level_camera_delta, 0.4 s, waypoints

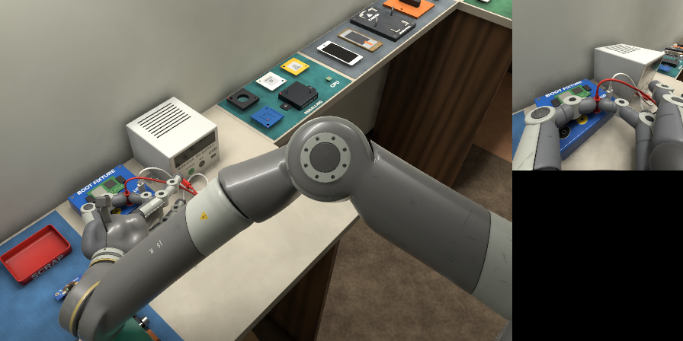R -245 703 577, -6 24 97, 100 1 6, 2, tips 0 -15 159, 30 95 176, 0 11 161, -30 96 176. Camera 754, 0 74 68, 100 0 0

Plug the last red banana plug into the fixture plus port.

R500498495499500500502t500494498i500523487m500508498r500522487
